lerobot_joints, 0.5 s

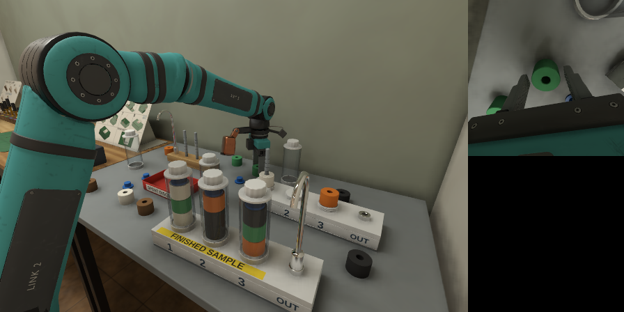R joints 12 21 87 0 72 -140, 838 -158 31, 0 0 -100, -78 -62 0, 58. Camera 83 -430 396, 83 41 -37, 44 -90 -1
{"j1.pos": 11.5, "j2.pos": 20.6, "j3.pos": 86.8, "j4.pos": 0.1, "j5.pos": 72.1, "j6.pos": -140.0, "grip.pos": 53}

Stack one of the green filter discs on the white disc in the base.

{"j1.pos": 11.6, "j2.pos": 20.1, "j3.pos": 85.5, "j4.pos": 0.1, "j5.pos": 74.0, "j6.pos": -140.1, "grip.pos": 29}
